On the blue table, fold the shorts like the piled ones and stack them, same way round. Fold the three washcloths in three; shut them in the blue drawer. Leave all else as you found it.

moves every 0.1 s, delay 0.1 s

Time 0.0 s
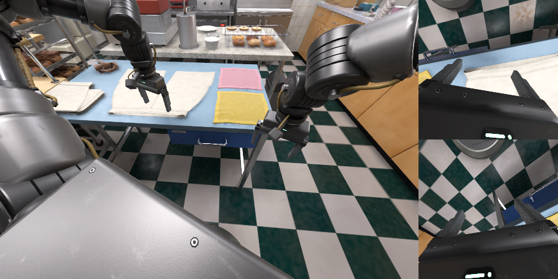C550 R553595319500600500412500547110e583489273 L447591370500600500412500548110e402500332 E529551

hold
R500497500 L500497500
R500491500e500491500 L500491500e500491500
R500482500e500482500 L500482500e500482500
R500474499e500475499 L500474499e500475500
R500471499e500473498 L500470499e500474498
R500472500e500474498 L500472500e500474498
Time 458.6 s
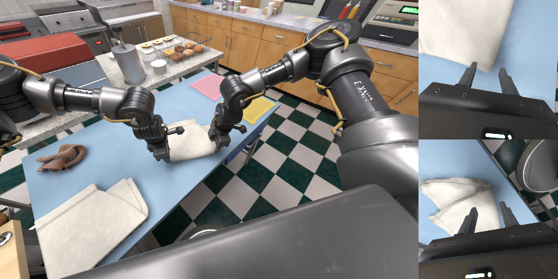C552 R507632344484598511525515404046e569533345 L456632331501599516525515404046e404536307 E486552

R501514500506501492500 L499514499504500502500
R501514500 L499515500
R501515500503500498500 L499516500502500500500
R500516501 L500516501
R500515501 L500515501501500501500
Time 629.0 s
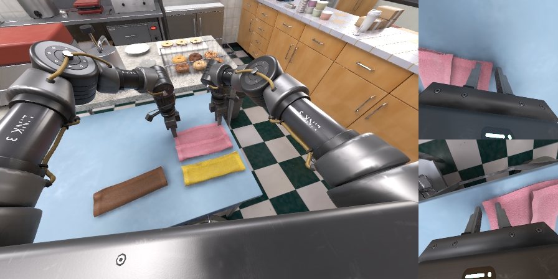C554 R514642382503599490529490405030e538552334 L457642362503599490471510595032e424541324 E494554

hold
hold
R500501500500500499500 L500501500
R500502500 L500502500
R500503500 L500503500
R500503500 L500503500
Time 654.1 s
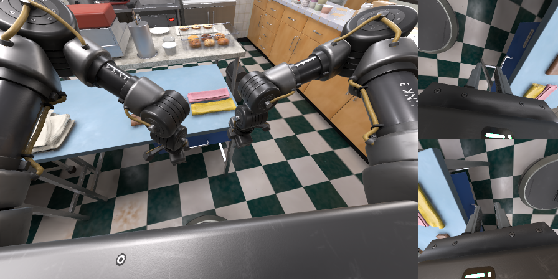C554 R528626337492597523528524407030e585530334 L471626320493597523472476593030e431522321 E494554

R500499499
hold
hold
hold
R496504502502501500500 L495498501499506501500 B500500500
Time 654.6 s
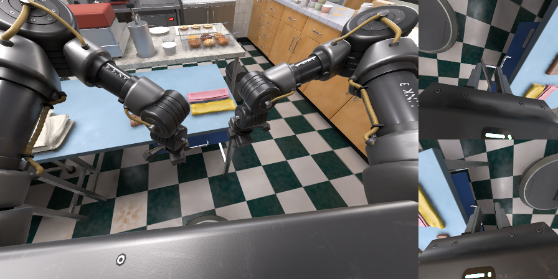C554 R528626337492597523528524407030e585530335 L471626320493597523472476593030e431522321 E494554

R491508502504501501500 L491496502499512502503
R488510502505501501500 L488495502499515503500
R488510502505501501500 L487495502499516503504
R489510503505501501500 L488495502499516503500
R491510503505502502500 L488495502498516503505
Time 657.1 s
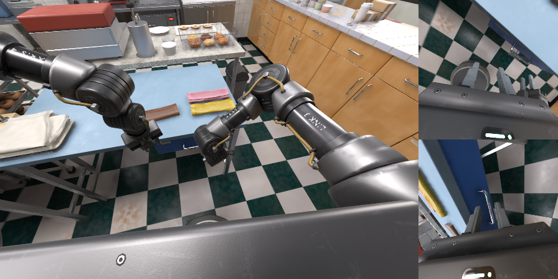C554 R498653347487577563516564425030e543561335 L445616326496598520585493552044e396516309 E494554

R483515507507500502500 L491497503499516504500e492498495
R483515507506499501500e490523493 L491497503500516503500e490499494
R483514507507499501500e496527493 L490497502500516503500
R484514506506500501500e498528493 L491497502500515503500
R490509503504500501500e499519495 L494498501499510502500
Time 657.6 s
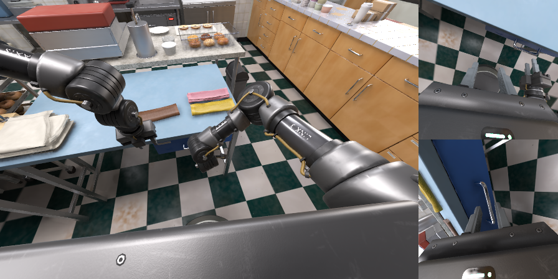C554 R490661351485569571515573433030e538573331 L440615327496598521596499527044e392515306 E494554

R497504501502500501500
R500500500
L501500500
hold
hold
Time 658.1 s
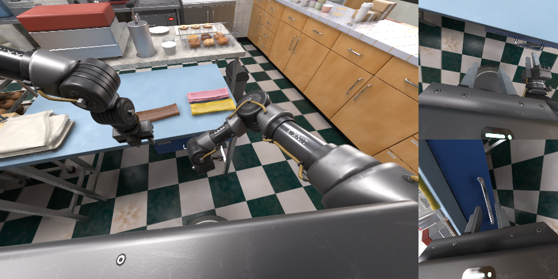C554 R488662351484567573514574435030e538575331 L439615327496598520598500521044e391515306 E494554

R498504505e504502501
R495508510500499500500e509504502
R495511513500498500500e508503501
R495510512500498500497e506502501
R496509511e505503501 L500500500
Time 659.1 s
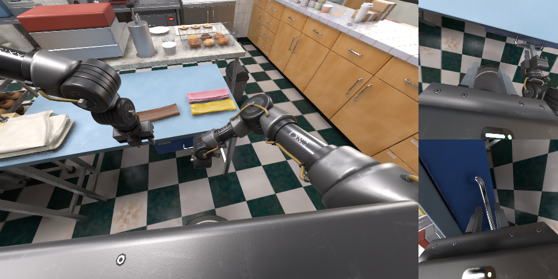C554 R485670359483567572516574435027e542579330 L439615327496598520598500521044e391515306 E494554

R499505505
hold
hold
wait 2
R500500500500500500485
hold
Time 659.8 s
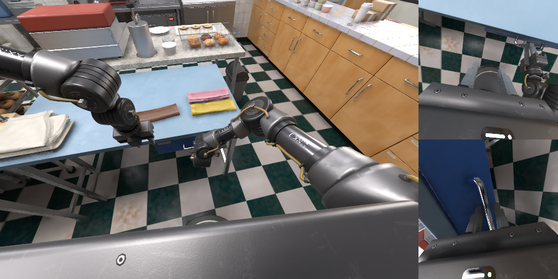C554 R484671361483567572516574435027e543580330 L439615327496598520598500521044e391515306 E494554

hold
hold
hold
hold
R501501499499500500488
hold
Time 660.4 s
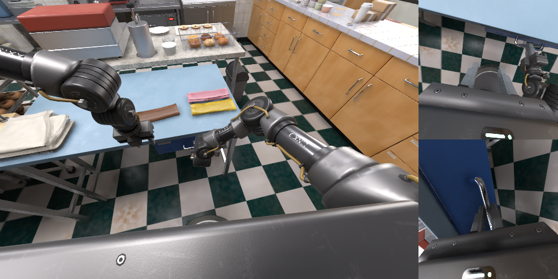C554 R484671362483567573515575435012e543580330 L439615327496598520598500521044e391515306 E494554

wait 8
R501501497
R501501495
R502501493
R502501490
R503501488
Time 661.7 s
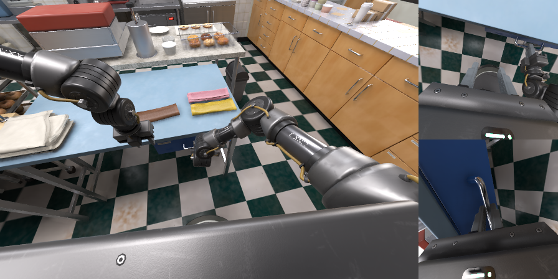C554 R485671361483567573515575435012e543580330 L439615327496598520598500521044e391515305 E494554

R503501486
R503501486
R503501486498500500500
R503501486
R503501486
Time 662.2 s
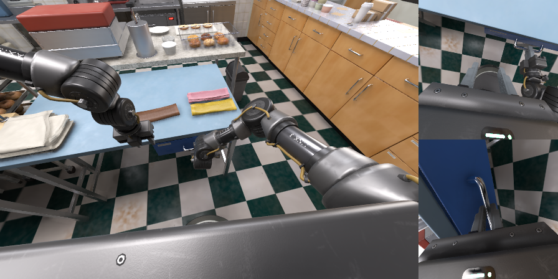C554 R485671358483567573515574435012e544581329 L439615327496598520598500521044e391515305 E494554

R503501486
R503501486
R503501486498499500500
R503501487
R503501486
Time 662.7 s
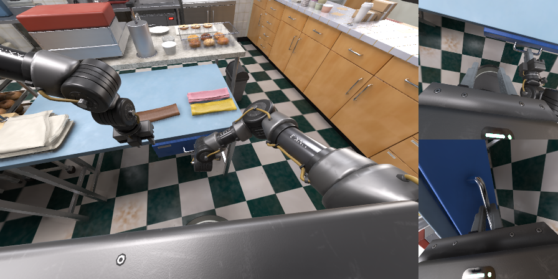C554 R486671355483567572515574435012e545583329 L439615327496598520598500521044e391515305 E494554

R503501486
R503501486
R503501486
R503501488
R503501490e500501500
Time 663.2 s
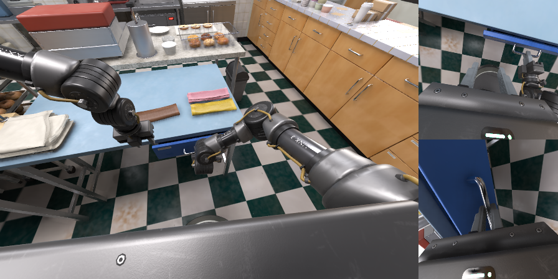C554 R487671352483567572515574435012e546584329 L439615327496598520598500521044e391515305 E494554

R502501492
hold
hold
R502501492498500500500
R503501490
R503501488497500499500
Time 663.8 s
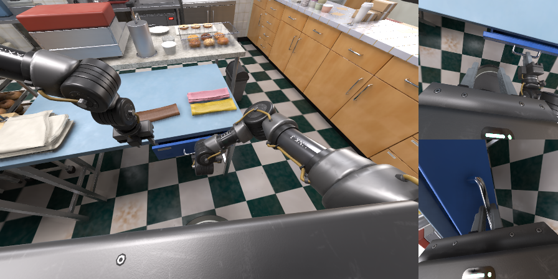C554 R487671351483567572515574434012e546584329 L439615327496598520598500521044e391515305 E494554

R504501486
R504501486496500499500
R504501486
R504501487
R504501486497500500500
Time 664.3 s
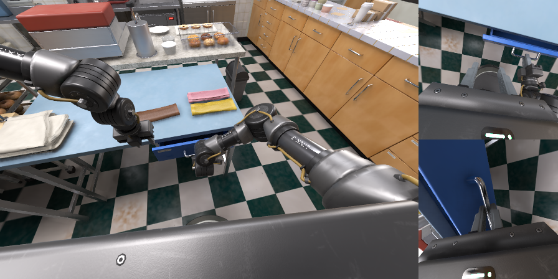C554 R487671348483569570516572433012e547586328 L439615327496598520598500521044e391515305 E494554

R504501487
R504501487497500499500
R504501487497500499500
R504501486
R504501487497500500500
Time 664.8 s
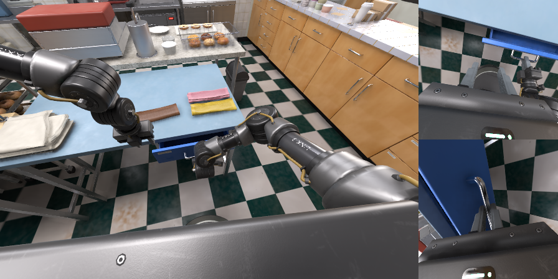C554 R488671345484571569516570431012e548588328 L439615327496598520598500521044e391515305 E494554

R504501487497499500500
R504501487496499499500
R504501486
R504501486497500499500
R504501487
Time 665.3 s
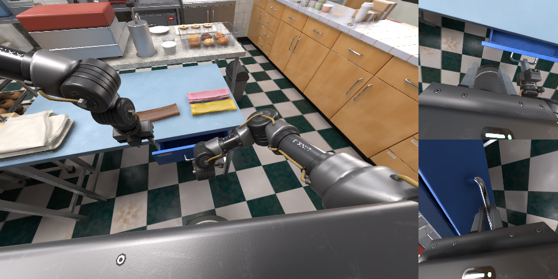C554 R489671342484573567517568429012e549590327 L439615327496598520598500521044e391515305 E494554

R504501487497500500500
R504501487497500500500e500503498
R504501487497500499500e499504499
R504501487497500499500
R504501487497500499500
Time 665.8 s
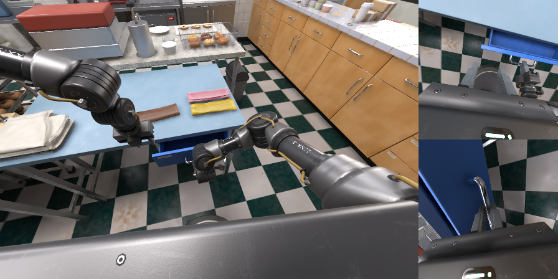C554 R490671339485574565517567428012e549592326 L439615327496598520598500521044e392515305 E494554

R504501487497500499500
R504501487
R504501487497500500500
R504501487
R504501487496499500500
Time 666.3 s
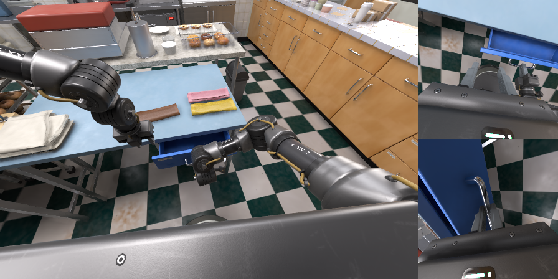C554 R491671336485576564517565426012e549594325 L439615327496598520598500521044e392515305 E494554

R504501487e499500499
R504501487496500499500e496499500
R504501487e493499500
R504502487496500499500e494497500
R504502487e493497500
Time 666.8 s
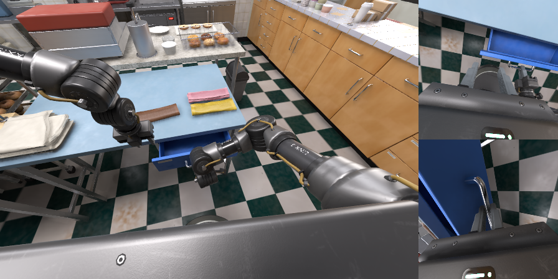C554 R491671332485578561518563424012e547593325 L439615327496598520598500521044e392515305 E494554

R504502486496500499500e493496500
R504502486e492495501
R504502487496500499500e492492502
R504502487496500499500e492493502
R504502486496500499500e493494502
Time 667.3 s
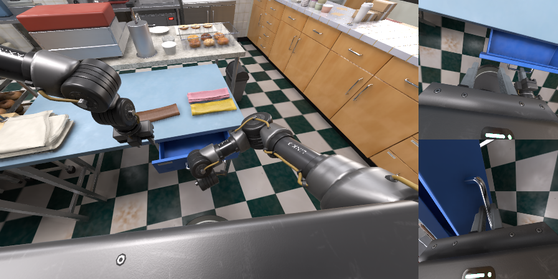C554 R492671329486579559518561423012e543590326 L439615327496598520598500521044e391515305 E494554

R504502486496500499500e493495501
R504502486496500499500e494495500
R504502486496500499500e495496501
R504502486496500499500e494496500
R505502487496500499500e495496500
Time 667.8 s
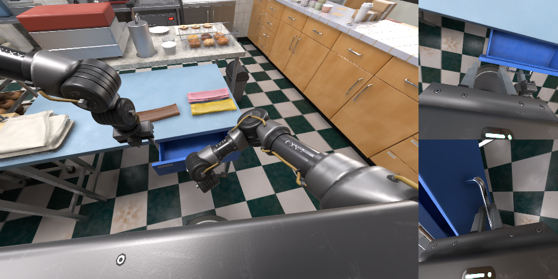C554 R493671326486581556519558421012e540587326 L439615327496598520598500521044e391515305 E494554

R505502487496500499500e496497500
R505502486496500499500e496497500
R505502486496500499500e496497500
R505502487496500499500e496496500
R505502487496500499500e496497500
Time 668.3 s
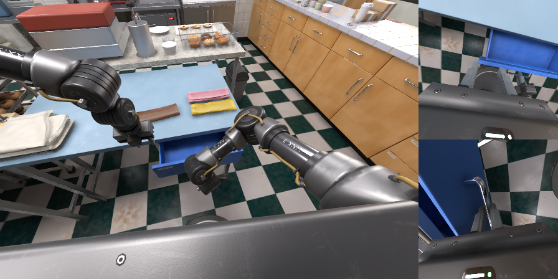C554 R493671323487583554519556419012e537585326 L439615327496598520598500521044e391515305 E494554

R505502486496500499500e496497500
R505502486496500499500e495496500
R505502486496500499500e496497500
R505502486496500499500e495496500
R505502486495500499500e497496500
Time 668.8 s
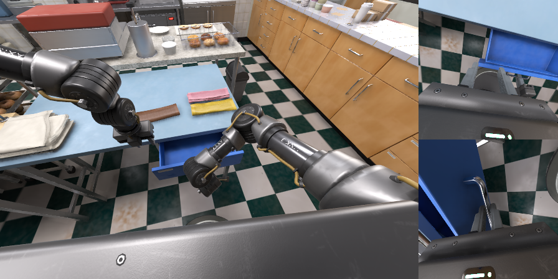C554 R494671320487585552519553418012e535583326 L439615327496598520598500521044e391515305 E494554

R505502487e496496500
R505502487496500499500e496496500
R505503486496500499500e495496499
R505503486495500498500e496496500
R505503486e496498500
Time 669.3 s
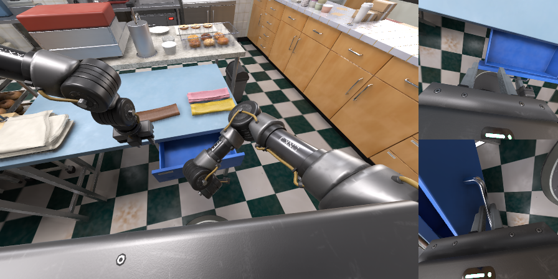C554 R495671317488586549520551416012e532580326 L439615327496598520598500521044e391515305 E494554

R505503486496500499500e496497500
R505503486496500499500e495496499
R505503486495500499500e497496500
R505503486495500498500e496497500
R505503486e496498500
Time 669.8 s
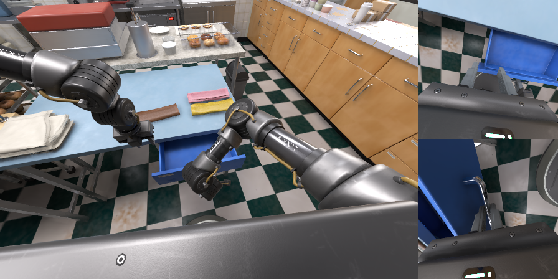C554 R496671313488588546520548414012e529578326 L439615327496598520598500521044e391515305 E494554

R505503486496500498500e495497499
R505503486496500498500e495497499
R505503486495500498500e496497499
R505503486
R505503486496500499500
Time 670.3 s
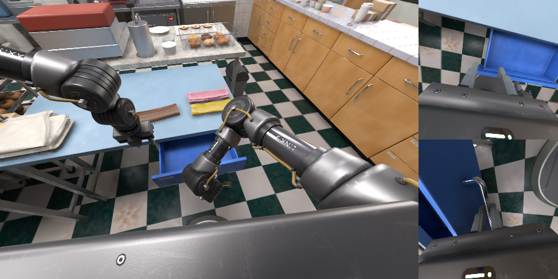C554 R496671310489590543521544413012e527576325 L439615327496598520598500521044e391515305 E494554

R505503486496500499500
R505503486495500498500
R505503486
R505503486495500498500
R505503486
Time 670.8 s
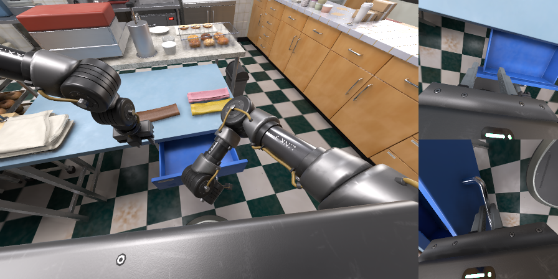C554 R497671307490591541521542412012e526576325 L439615327496598520598500521044e391515305 E494554

R505503486495500499500
R505503487
hold
hold
hold
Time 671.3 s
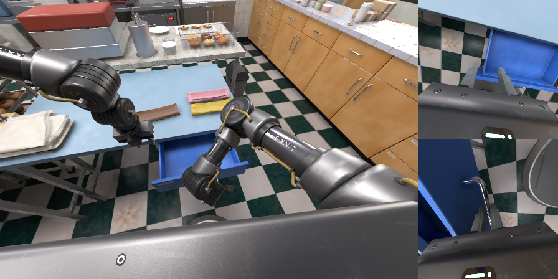C554 R498671304490592538521540411012e527576325 L439615327496598520598500521044e391515305 E494554

R504503493
R505504491497500498500
R505504488496501498500
R506504486495501498500
R506504486494500498500
R506505486494500498500
R507505486
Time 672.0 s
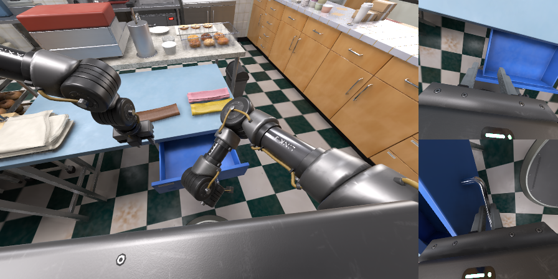C554 R498671302491593535522536409012e527576325 L439615327496598520598500521044e392515305 E494554

R507505486495501498500
R507506486495501498500
R507506488495500498500
hold
hold
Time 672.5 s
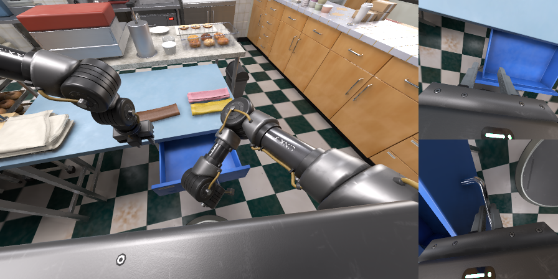C554 R499671299492594532522533408012e527577325 L439615327496598520598500521044e392515305 E494554

hold
R505506495497501498510
R505506496497501498514
hold
hold
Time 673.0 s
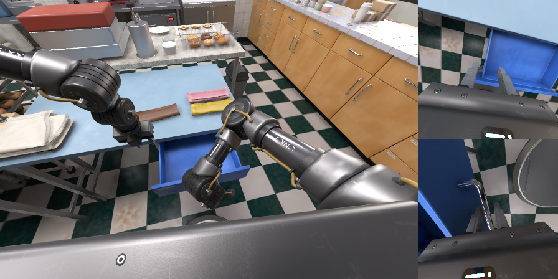C554 R500673298494595530522531407026e527578325 L439615327496598520598500521044e391515306 E494554

hold
R499498500
R500493498
R501486495500500500503e487482500
R502478493e479471498
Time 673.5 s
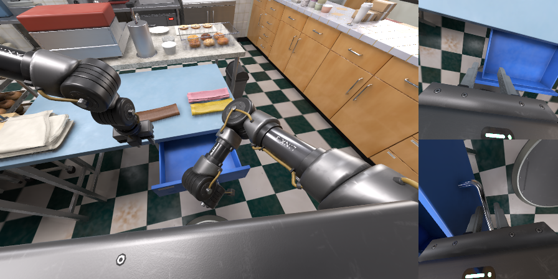C554 R500669297494595530522530407026e526576325 L439615327496598520598500521044e391515305 E494554

R502474492e474463496
R502482493e481473497
hold
hold
R501500501
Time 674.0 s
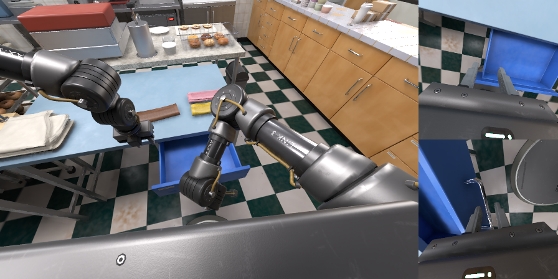C554 R501663295494595530522530407029e519565324 L439615327496598520598500521044e391515306 E494554

hold
hold
hold
R500485503498497499500
R500470507496495498503 L500500500
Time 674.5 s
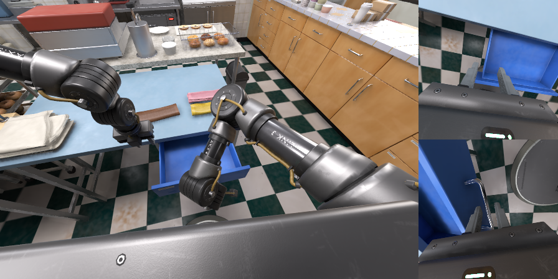C554 R501662295494596529523530407029e519564325 L439615327496598520598500521044e391515306 E494554

R500460510496494498500
R500461510495494498500
R500465510495494498500 L499500500
R501470512495494498504e521462508
R503475514497490497500 L500501501
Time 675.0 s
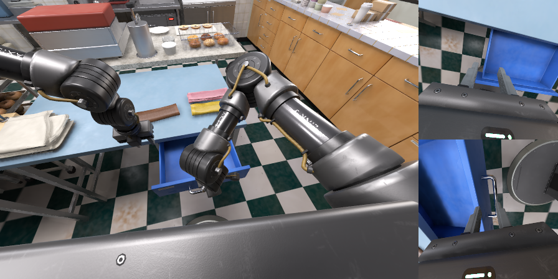C554 R501644300495598521533521408036e529545331 L439615327496598520598500521044e391515305 E494554

R505479517497487497500 L502501502499500500500
R508482520497485497500 L503501504
R510484524497485497503 L505501506498500500500
R513485527498484497500 L506502509
R515486529498484497500 L506502510
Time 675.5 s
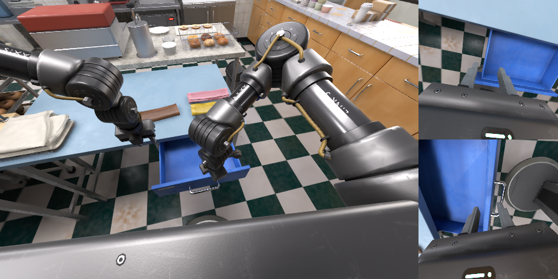C554 R505635310496599515555515418039e545535335 L440616329496598518598500521044e392516307 E494554

R516486531498484497500 L507502511499500499500
R517488532498484497504 L508502512498500499500
R517490533498484497500 L509502513
R518492534497484497500 L509503513498500500500
R517494534497484497500e529492499 L509503514
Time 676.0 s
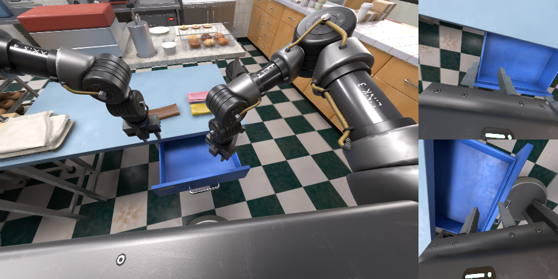C554 R513630326497599510576509435043e564531336 L444617335497599515598500521044e396518310 E494554

R516496533498484497500e522493498 L510503514498500500500
R514498532499484498500e518495498 L511503514
R514500532499483499500 L512504515498499499500
R514500534499482499500 L514505516497499499500
R514500534498482499500 L516507518497499499500
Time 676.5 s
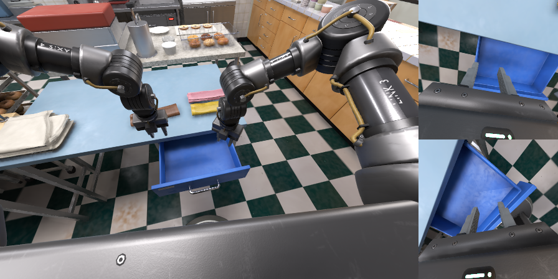C554 R520628342498600507591505458043e574529336 L450619343497599512598500522044e403520314 E494554

R513500535498482499500 L518507519497499499500
R513500535499482499500 L518508519
R513500536499482499500 L520508520498499499500
R513500535499483499500 L521509521497499499500
R513500537499483499500 L522509522497499499500
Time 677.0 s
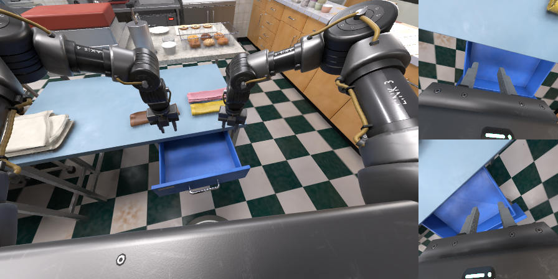C554 R526628360498600503599502487043e577529336 L459623352499600507597500524044e414525319 E494554

R513500537499482499500 L521510522498499500500
R513500537499482499500 L521510522498499500500
R513499536499482499500 L521509522497499499500
R513499536499482499500e486510503 L521508521497499499500
R512499534499483499500e484515504 L520508519498499499500
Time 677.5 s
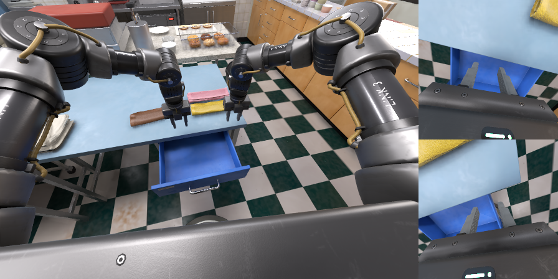C554 R532628377499600500599501517043e571531336 L469627363500600501597500525044e429532323 E494554

R508500522500489499500e489512503 L513505513
R503500509
hold
hold
R500499499500500500500 L500500499
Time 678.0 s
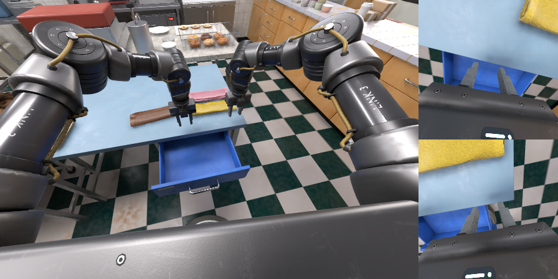C554 R534628383500600500597500526043e569534337 L472628366500600501597500526044e434534324 E494554

hold
hold
R500500500
B501500500
B508500499
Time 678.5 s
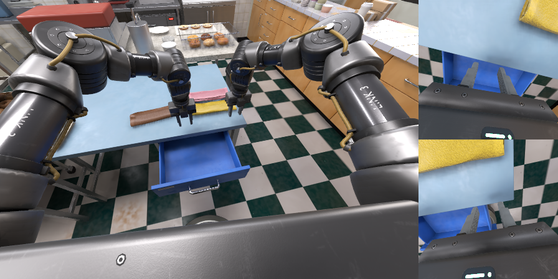C554 R534628383500600500597500526043e569534337 L472629366500600501597500526044e434534324 E494554

B521500496
B536500493
L500503505 B548500492
B554500491
B556499490
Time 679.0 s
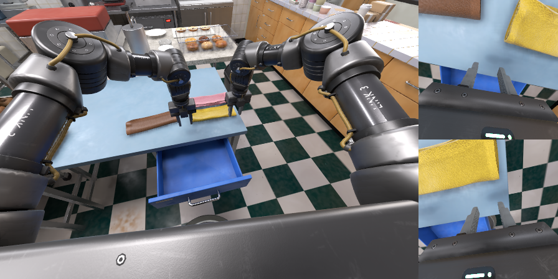C554 R534629383500600500597500526043e569534337 L472629366500600501597500526044e434534323 E494554

B551499490
B542500493
B529500496
B515500497
hold
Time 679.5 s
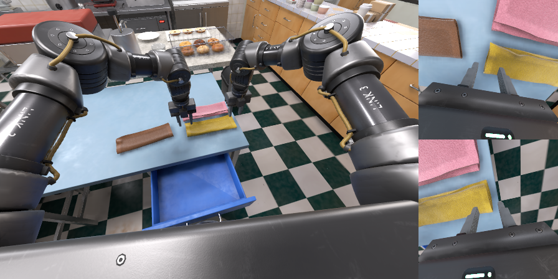C554 R534629382500600499597500526043e569534336 L472629366500600500597500526044e435534322 E494554

hold
hold
hold
hold
hold
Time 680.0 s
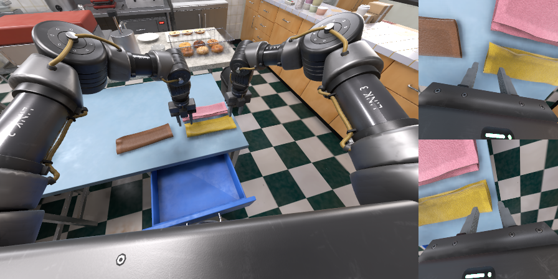C554 R534629383500600500597500526043e569534337 L472629366500600501597500526044e434534323 E494554

hold
hold
R499507499499500503500 L502507500501500497500
R497515500498500507500 L503515501501500493500
R496521500498500509500 L503521502502500491500
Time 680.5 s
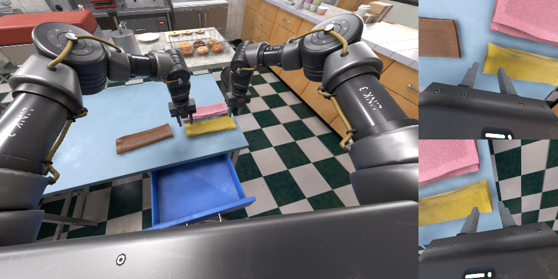C554 R534631383496600499596504526043e570536338 L473631367504600502597496526044e432536324 E494554

R496520500498501510500 L503520502502500490500
R496520499498501510500 L504520501502500490500
R497518499498500509500 L503517501502500491500
R498512499499500506500 L502512501
R499505500 L501505501501500498500
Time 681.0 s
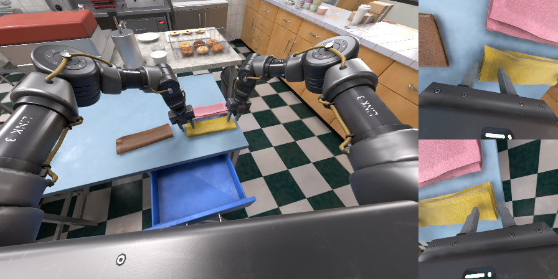C554 R532640383482598495595519525043e576544338 L474640367518598505595482525044e423544324 E494554

hold
L500499499
hold
L499500500
R500502500 L500502500
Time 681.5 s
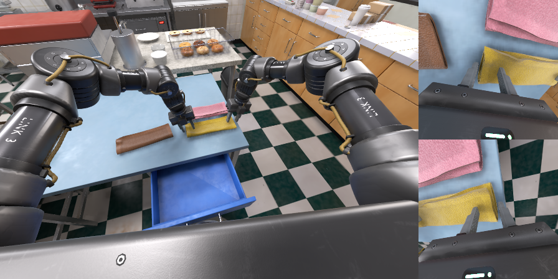C554 R532640383481598496595519525043e577545338 L475640367518598505595481525044e423544324 E494554

R500503500 L500503500
R500504500 L500504500
R499503500 L500503500
R499503500 L500503500
R500503500 L500503500500500499500
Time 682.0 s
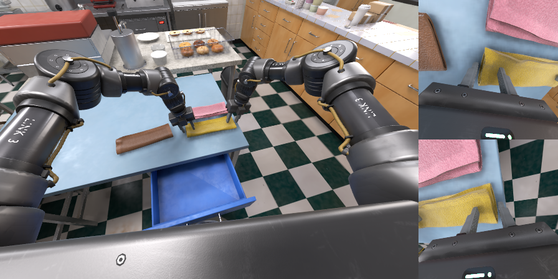C554 R532642383481598496595519525043e576546338 L475642367518598505595481525044e423545324 E494554

R500503500 L500503500
R500503500499500500500 L500503500
R500503500 L500503500
R500503500 L500504500
R500504500 L500504500
